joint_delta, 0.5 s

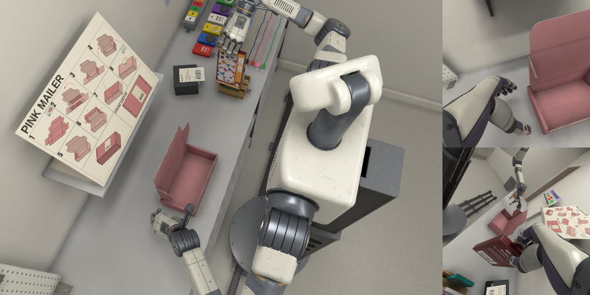R joints -9 64 24 101 113 -95 -88, 394 -422 1111, 21 17 -96, -5 99 16, 14, tips 15 32 124, 20 62 125, 4 61 125, -13 59 122, -27 58 109. L joints -2 54 -38 118 20 -39 67, 416 189 887, 1 -44 -90, -100 -5 2, 87, tips 15 4 124, 21 -98 125, 4 -98 125, -13 -98 121, -28 -98 106. Torso joints 842. Base. Camera 164 412 2122, 13 -40 -91, -94 -33 1

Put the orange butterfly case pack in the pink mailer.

R502385382601467632545486t499511497i500492498m500498499r500498499l500500500 L500500500500500501500499t500500500i500500500m500500500r500500500l500500500
